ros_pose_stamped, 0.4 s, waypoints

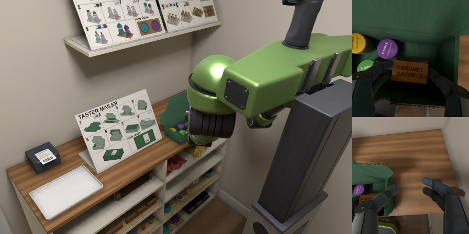R 692 -381 1013, 57 10 -82, 18 -98 0, 49, tips 0 -34 146, 12 33 147, -12 33 146. L 641 -223 904, 37 7 -93, 19 -98 0, 67, tips 0 42 145, 12 -42 146, -12 -43 146. Base. Camera -342 670 1845, 65 -51 -56, -58 -81 6
right_pose: {position: {x: 0.6919, y: -0.3813, z: 1.0133}, orientation: {x: -0.950, y: -0.084, z: -0.300, w: 0.026}}
right_gripper: {position: 0.0495}
right_thumb: {thumb_x: 0.0000, thumb_y: -0.0338, thumb_z: 0.1456}
right_index: {index_x: 0.0115, index_y: 0.0328, index_z: 0.1469}
right_middle: {middle_x: -0.0115, middle_y: 0.0329, middle_z: 0.1464}
left_pose: {position: {x: 0.6409, y: -0.2233, z: 0.9044}, orientation: {x: -0.977, y: -0.092, z: -0.191, w: 0.020}}
left_gripper: {position: 0.0675}
left_thumb: {thumb_x: 0.0000, thumb_y: 0.0420, thumb_z: 0.1450}
left_index: {index_x: 0.0115, index_y: -0.0424, index_z: 0.1463}
left_middle: {middle_x: -0.0115, middle_y: -0.0428, middle_z: 0.1464}
base: {forward: 0.0000, left: 0.0000, turn_left: 0.000}

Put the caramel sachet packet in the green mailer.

right_pose: {position: {x: 0.6920, y: -0.3811, z: 1.0129}, orientation: {x: -0.950, y: -0.088, z: -0.300, w: 0.025}}
right_gripper: {position: 0.0492}
right_index: {index_x: 0.0115, index_y: 0.0331, index_z: 0.1469}
right_middle: {middle_x: -0.0115, middle_y: 0.0326, middle_z: 0.1464}
left_pose: {position: {x: 0.6409, y: -0.2227, z: 0.9019}, orientation: {x: -0.977, y: -0.093, z: -0.192, w: 0.019}}
left_gripper: {position: 0.0789}
left_thumb: {thumb_x: 0.0000, thumb_y: 0.0481, thumb_z: 0.1450}
left_index: {index_x: 0.0115, index_y: -0.0474, index_z: 0.1464}
left_middle: {middle_x: -0.0115, middle_y: -0.0477, middle_z: 0.1464}
base: {forward: 0.0001, left: -0.0003, turn_left: 0.000}
